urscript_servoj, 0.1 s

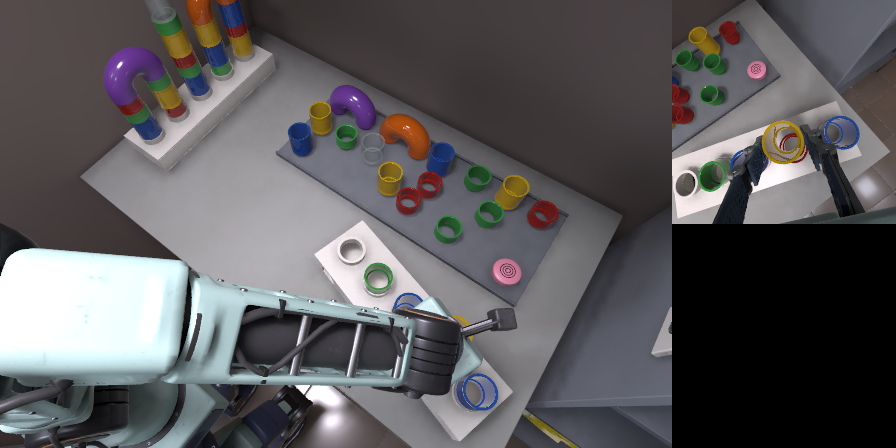R joints 40 16 -9 117 26 29 -48, 403 -347 173, 36 -14 -92, -37 -93 0, 54. Torso joints 390. Base. Camera 223 -290 827, 32 29 -90, 60 -80 -5
servoj([0.7011, 0.2746, -0.1631, 2.0411, 0.4618, 0.5142, -0.8427])
rq_move(155)
set_torso([0.390])
set_base([0.000, 0.000, 0.0000])

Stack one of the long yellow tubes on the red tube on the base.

servoj([0.7347, 0.2571, -0.1600, 2.0749, 0.4802, 0.5091, -0.8933])
rq_move(170)
